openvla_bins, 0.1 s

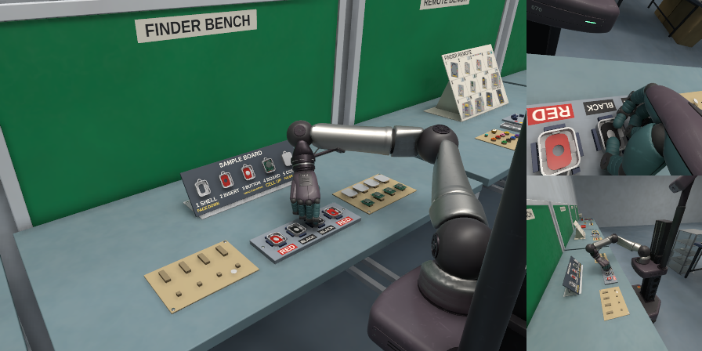R 137 122 1094, 14 90 42, -7 43 -90, 5, tips 17 33 106, 18 61 108, 6 44 72, -10 41 64, -21 39 58. Base. Camera 625, -1 -89 -46

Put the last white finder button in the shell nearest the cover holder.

128 128 128 128 128 128 13 128 128 128 128 128 128 128 128 128 128 128 128 128 128 128 128 128 128
